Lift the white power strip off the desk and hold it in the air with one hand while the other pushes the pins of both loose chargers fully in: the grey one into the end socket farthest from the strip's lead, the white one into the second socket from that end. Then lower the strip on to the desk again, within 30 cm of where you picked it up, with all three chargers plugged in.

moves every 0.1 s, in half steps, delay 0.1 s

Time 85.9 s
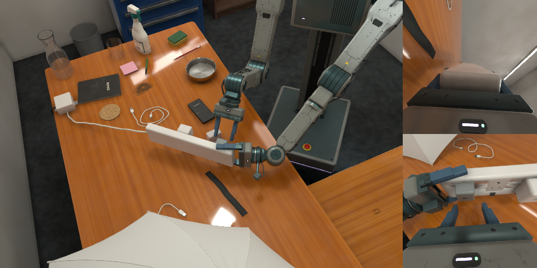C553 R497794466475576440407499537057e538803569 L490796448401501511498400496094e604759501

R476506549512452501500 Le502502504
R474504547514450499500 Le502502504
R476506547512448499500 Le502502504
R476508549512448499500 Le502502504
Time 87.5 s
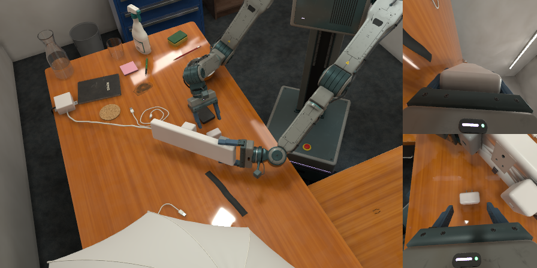C553 R483803491522587457411500454080e500793592 L492795450401499517504401516094e605758500

Le502502504
Le502502504
Le502502504
Le502502504
Le502500504
R504496502500500502500 Le502500504
Le502500504
Le502500504
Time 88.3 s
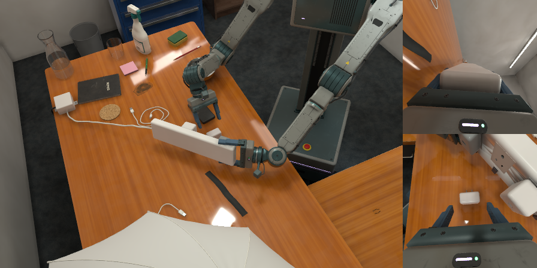C553 R483803491522587457411500454080e500793591 L492795450402499517504401517094e605758500

Le502500504
Le502500504
Le502500504
Le502500504
Le502500504
Le502500504
Le502500504
R506502498498500498500 Le502500504
R508516494494500496500 Le502500504
R511536487490500492500 Le502500504
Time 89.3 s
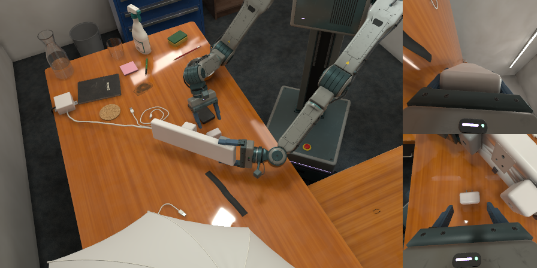C553 R483803491522587457411499454080e500793591 L492795450402499517504401517094e605758500

R515556481484500491500 Le502500504
R517562479484500491500 Le502500504
R517556479486500493500 Le502500504
R515544479 Le502500504
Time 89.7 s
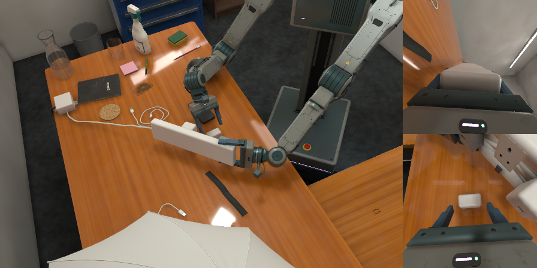C553 R485810488526583451411500454080e503796594 L492795450402499517504401517094e605758500

R515532481 Le502500504
R511522485 Le502500504
Le502500504
Le502500504
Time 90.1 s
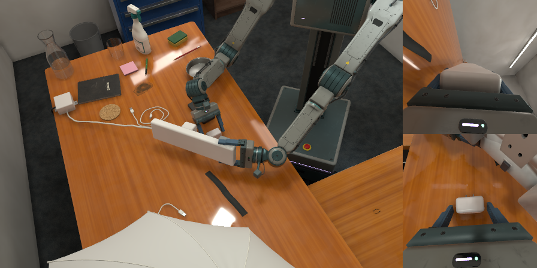C553 R487817485527581448411500454080e507798593 L492795450402499517504401517094e605758500

Le502500504
R504496502500500500460 Le502500504
R504496502500500500460 Le502500504
R504496502500500500460 Le502500504
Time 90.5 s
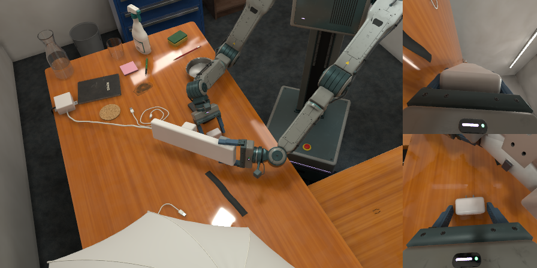C553 R487818485527581448411500454080e507798593 L492795450402499517504401517094e605758500

Le502500504
R502496502500500500460 Le502500504
R502496502500500500490 Le502500504
R502496502500500500490 Le502500504
R502496502500500502490 Le502500504
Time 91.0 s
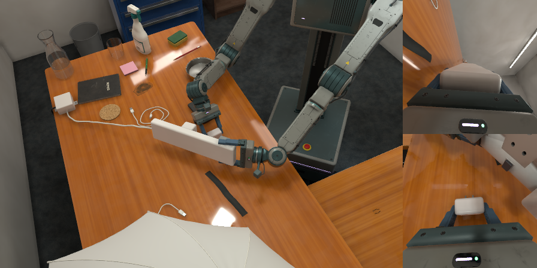C553 R487818485527581448411500454060e507798593 L492795450402499517504401517094e605758500

Le502500504
Le502500504
Le502500504
Le502500504
Le502500504
Le502500504
Le502500504
Le502500504
Le502500504
Le502500504
Le502500504
Le502500504
Le502500504
Le502500504
Le502500504
Le502500504
R504486502 Le502500504
R504468504 Le502500504
R504450502498508500500 Le502500504
R502442496494520498500 Le502500504
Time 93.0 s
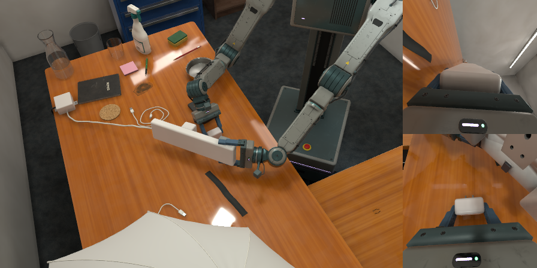C553 R487816485527581448411500454060e507798593 L492795450402499517504401517094e605758500

R499444488492534498500 Le502500504
R499450480492542496500 Le502500504
R497454478492548496500 Le502500504
R499458478490548496500 Le502500504
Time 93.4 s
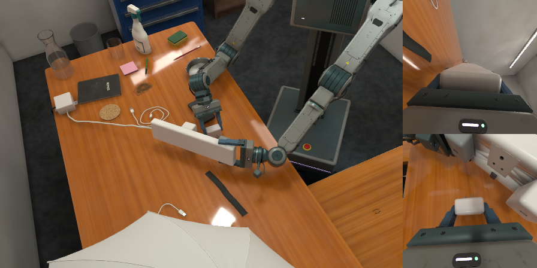C553 R487808483519579442405500469060e506798594 L492794450402499517504401517094e605758500

R499462482490550498500 Le502500504
R501466486490550498500 Le502500504
R504470492490550498500 Le502500504
R506472498490550498500 Le502500504
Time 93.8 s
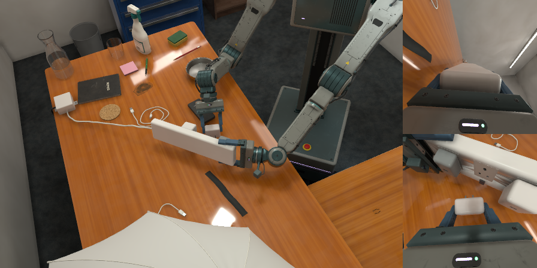C553 R486803480503576435400500496060e510800593 L492795450401499517504401517094e605758500

R508476504490550498500 Le502500504
R510478510490550498500 Le502500504
R513482513492550498500 Le502500504
R513482515492550498500 Le502500504
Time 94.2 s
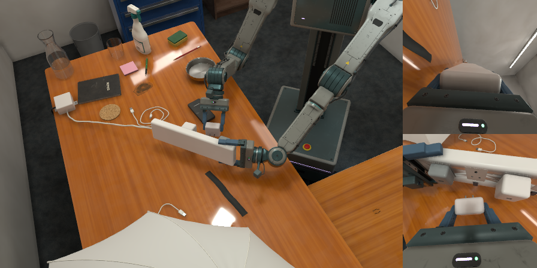C553 R487800480484572433403502526060e520805592 L492795450401499517504401517094e605758500

R506482504492544498500 Le502500504
R495482482494534498500 Le502500504
R484484465 Le502500504
R480486457498510500500 Le502502504
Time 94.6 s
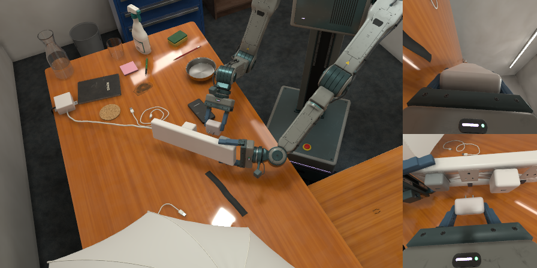C553 R487798480472570435410504544060e526807590 L492794450401499517504401517094e605758500

R480486459 Le502502504
R484488465 Le502502504
R489488475 Le502502504
Le502502504
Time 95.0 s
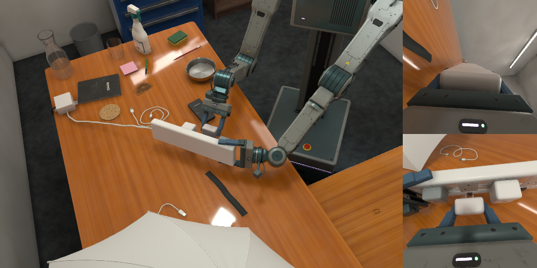C553 R483797473470570435411505546060e526805583 L492795450402499517504401517094e605758500

Le502502504
Le502502504
Le502500504
Le502500504
Le502500504
Le502500504
Le502500504
R502494500 Le502500504
R500492498502500500500 Le502500504
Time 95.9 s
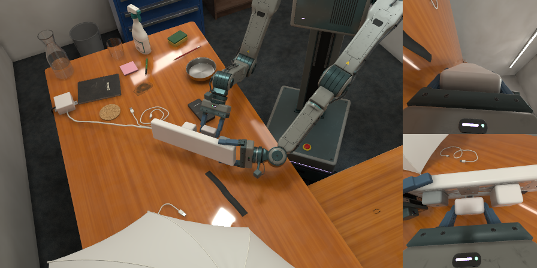C553 R483797472470570435411505546060e526804581 L492795450402499517504401517094e605758500

R498492494 Le502500504
R496492492 Le502500504
R496492490 Le502500504
R495492488 Le502500504
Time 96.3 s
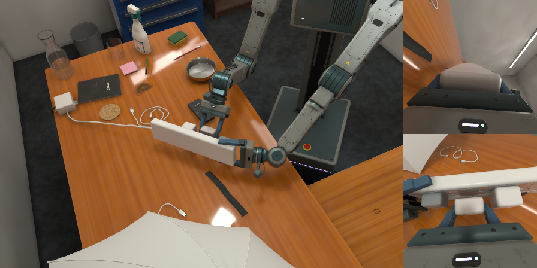C553 R482796471470571436411504546060e525803579 L492795450402499517504401517094e605758500

R497492488 Le502500504
R497492488 Le502500504
R495492488 Le502500502
R495492488500498502500 Le502500502
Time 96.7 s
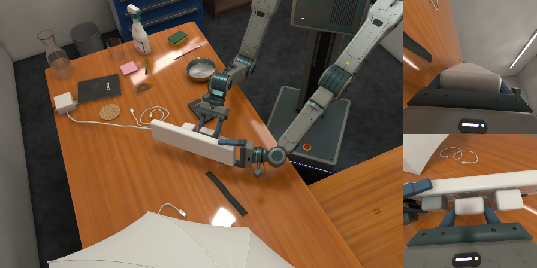C553 R481796469471571436411505546060e525803577 L492795450401499516504401517094e605758500

R495492486 Le502500502
R493492486 Le502498500
R495492486498498502500 Le502498500
Le502498500
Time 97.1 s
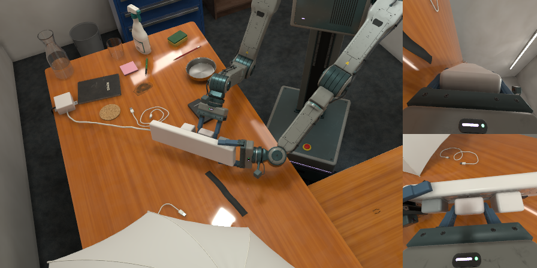C553 R480795467471571436411504545060e524801575 L491794449401499515504401517094e605759500

Le502498500
Le502498500
Le502496500
Le502496500
Le502496500
Le502496500
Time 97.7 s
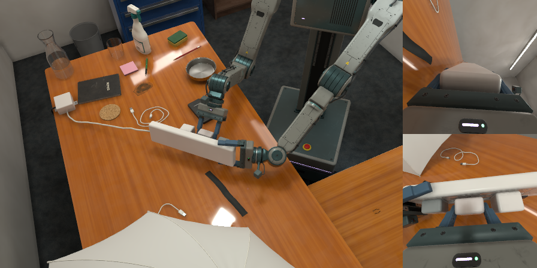C553 R480795466471571436410504544060e524801575 L491794449401499514504401517094e605759500

Le502496500
R502494500 Le502496500
R504494504498502500500 Le502498500
R506494508498504500500 Le502498500
R508494510498506500500 Le502498500
R508494510498506500510 Le502498500
Le502500502
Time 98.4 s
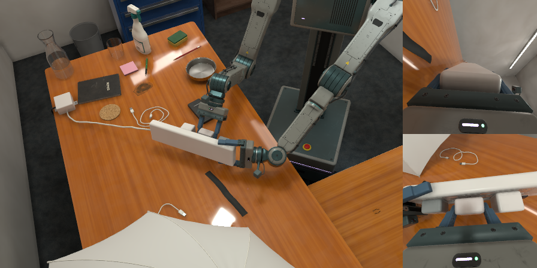C553 R480795467470571436411504546060e524802575 L491794450401499516504401517094e605758500

R504494504 Le502500502
Le502502502
Le502502504
Le502502504
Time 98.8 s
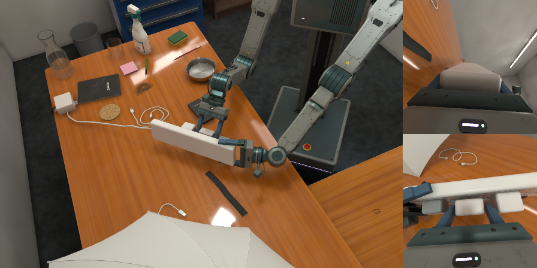C553 R480795468469571436412504547070e525802576 L492795450402499517504401517094e605758500

R506488510 Le502502504
R513474521 Le502500502
R520458535500498502500 Le502500502
R526440549500494502500 Le502500502
R524436547502486504535 Le502500502
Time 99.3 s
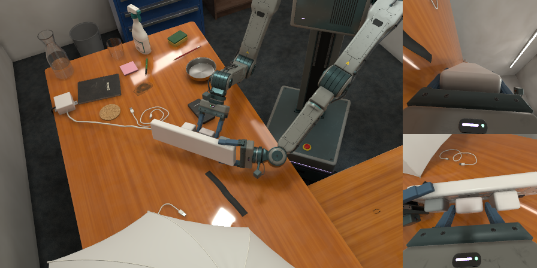C553 R481793470469571436412504547070e525802577 L492795450402499517504401517094e605758500

R516444535504472506500 Le502500502
R507456518506462508500 Le502500502
R502468504508454510500 L508488508e502500506
R500472498508450510500 Le502500504
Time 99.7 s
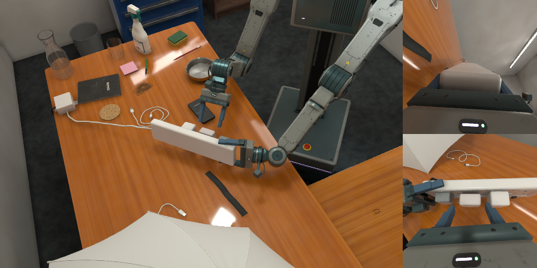C553 R484784476475571434407501537082e519801580 L492794450402499517504401517094e605758500

R498474496509450512500 Le502502504
R498474498509450512500 Le502500502
R498474498509450512500 Le502502502
R498476498508450510500 Le502500502
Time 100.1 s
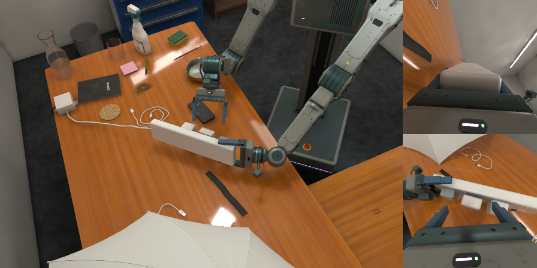C553 R483781475489573433401495511105e510796580 L492795450402499517504401517094e605758500

R496478496508450510500 Le502502504
R496482494508450510500 Le502502504
R494486494509450512500 Le502502504
R494492492509450512500 Le502500502
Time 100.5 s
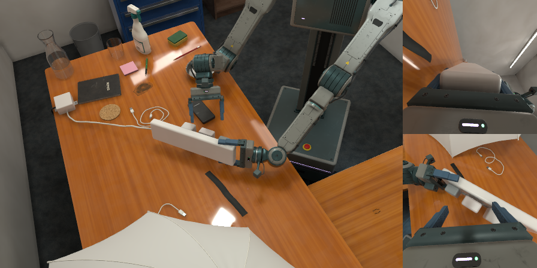C553 R482778474504577436402489481105e502790577 L492795450402499517504401517094e605758500

R494494490507450512500 Le502500502
R491500488507450512500 Le502500502
R489504488508450510500 Le502500502
R489506486508450510500 Le502500502
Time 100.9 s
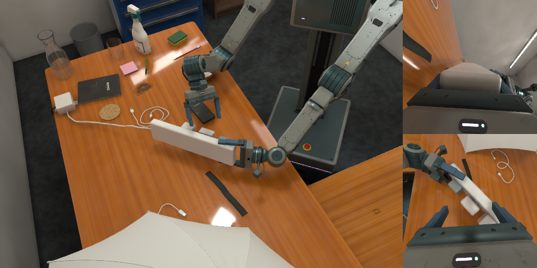C553 R481778473515579441411485458105e499787574 L492795450402499517504401517094e605758500

R489508486508450510500 Le502500502
R489508486509452512500 Le502500502
R489508486509452512500 Le502502504
R489508486509452512500 Le502502504
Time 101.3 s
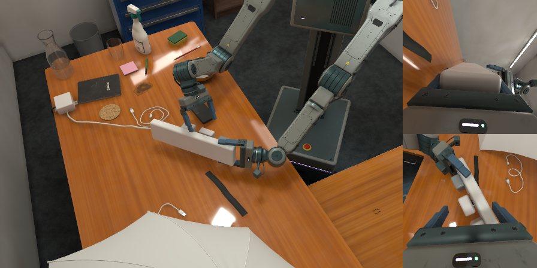C553 R478780470525583450426484435105e498782567 L492795450402499517504401517094e605758500

R489508488509452512500 Le502502504
R490508490506458510500 Le502502504
R492506492504466508500 Le502502504
R496502496502476506500 Le502502504
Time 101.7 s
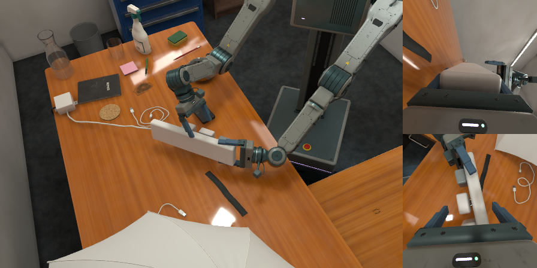C553 R476782468532587462446483418105e498776559 L492795450402499517504401517094e605758500

R500498498 Le502502504
Le502502504
Le502502504
Le502502504
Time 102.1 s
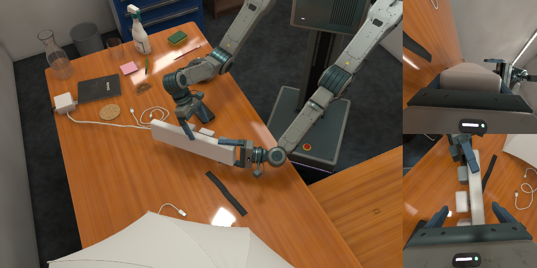C553 R475783467534588466455483412105e498774556 L491795450402499517504401517094e605758500

Le502502504
Le502502504
Le502502504
Le502502504
R506502500502500500494 Le502502504
R510518496 Le502502504
R514534491502502502500 Le502502504
R517550487 Le502502504
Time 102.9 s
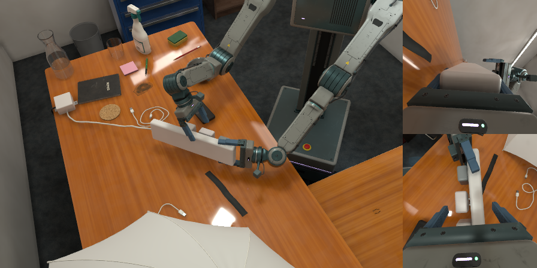C553 R475785467534588467455484412098e498774556 L492795450402499517504401517094e605758500

R519556485 Le502502504
R519554485502500502500 Le502502504
R519548487 Le502502504
R518538489500500502500 Le502502504
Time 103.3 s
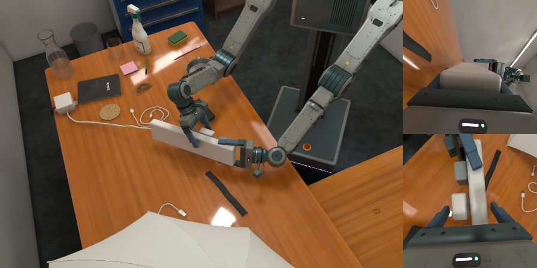C553 R478793464533589467455484412099e502777555 L492795450402499517504401517094e605758500

R516528491 Le502502504
Le502502504
Le502502504
Le502502504
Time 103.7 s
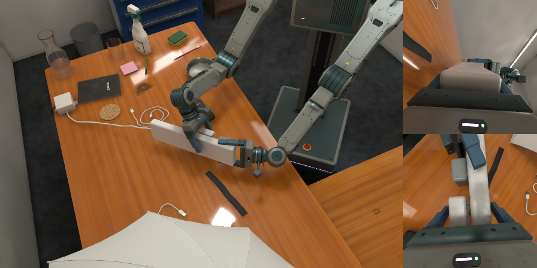C553 R479798463533589467455484412099e504779555 L492795450402499517504401517094e605758500

R504496502500500500482 Le502502504
Le502502504
Le502502504
Le502502504
Le502502504
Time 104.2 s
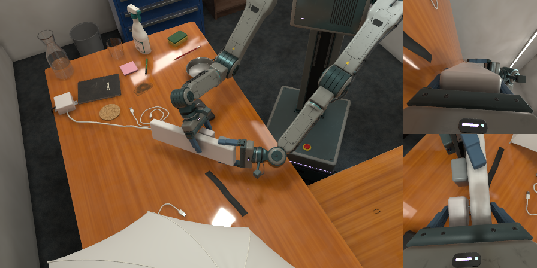C553 R479799462533589467455484412086e505779555 L492795450402499517504401517094e605758500

Le502502504
R502494502500500502460 Le502502504
R502494500500500502460 Le502502504
R504494502500500500460 Le502502504
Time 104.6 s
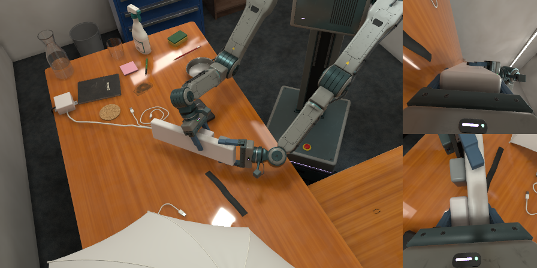C553 R479798462532589467455484412068e504779555 L492795450402499518504401517094e605758500

R502496500500500500460 Le502502504
R502496500500500500460 Le502502504
Le502502504
Le502504504
Le502504504
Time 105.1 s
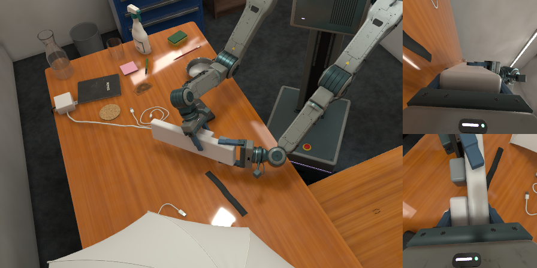C553 R479798462533589467455484412068e504779554 L492795450402499518504401517094e605758500

Le502502504
Le502502504
Le502502504
Le502502504
Le502502504
Le502500504
Le502500502
Le502500502
Le502502504
Le502502504
Le504502504
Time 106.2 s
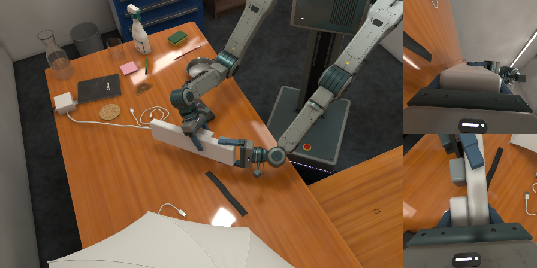C553 R479798462533589467455484412068e504779554 L492795450402499518504401517094e605758500

Le504502504
Le504502504
Le504502504
Le502502504
Le502502504
Le502502504
Le502502504
Le502502504
Le502502504
Le502502504
Le502502504
Le502502504
Le502502504
Le502502504
Le502502504
Le502502504
Le502502504
Le502502504
Le502502504
Le502502504
Le502502504
Le502502504
Le502502504
Le502502504
Le502502504
Le502502504
Le502502504
Le502502504
Le502502504
Le502502504
Le502502504
Le502502504
Le502502504
Le502502504
Le502502504
Le502502504
Le502502504
Le502502504
Le502502504
Le502502504
Le502502504
Le502502504
Le502502504
Le502502504
Le502502504
Le502502504
Le502502504
Le502502504
Le502502504
Le502502504
Le502502504
Le502502504
Le502502504
Le502502504
Le502502504
Le502502504
Le502502504
Le502502504
Le502502504
Le502502504
Le502502504
Le502502504
Le502502504
Le502502504
Le502502504
Le502502504
Le502502504
Le502502504
Le502502504
Le502502504
Le502502504
Le502502504
Le502502504
Le502502504
Le502502504
Le502502504
Le502502504
Le502502504
Le502502504
Le502502504
Le502502504
Le502502504
Le502502504
Le502502504
Le502502504
Le502502504
Le502502504
Le502502504
Le502502504
Le502502504
Le502502504
Le502502504
Le502502504
Le502502504
Le502502504
Le502502504
Le502502504
Le502502504
Le502502504
Le502502504
Le502502504
Le502502504
Le502502504
Le502502504
Le502502504
Le502502504
Le502502504
Le502502504
Le502502504
Le502502504
Le502502504
Le502502504
Le502502504
Le502502504
Le502502504
Le502502504
Le502502504
Le502502504
Le502502504
R504494504500500500537 Le502502504
Le502502504
Le502502504
Le504502504
R504496502 Le502502504
Le502502504
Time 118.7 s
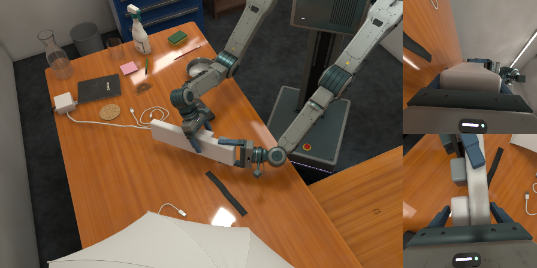C553 R479798462533589467455484412104e504779555 L492795450401499517504401517094e605758500

Le502500502
Le502500502
Le502502502
R500482506 Le502502504
R497464512 Le502502504
R487436523500500502500 Le502500502
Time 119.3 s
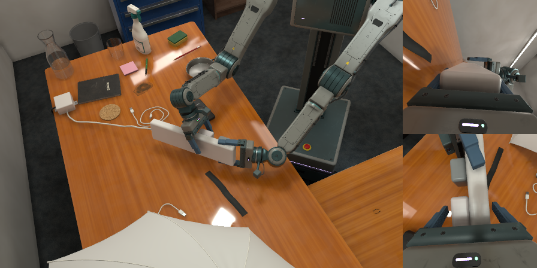C553 R479798462533589467455484412105e504779555 L491795450402499517504401517094e605758500

R482414533498502504500 Le502500502
R475406553492506508500 Le502500502
R471412573487514517500 Le502500502
R466428594481520525500 L510488510506500506500e502500506
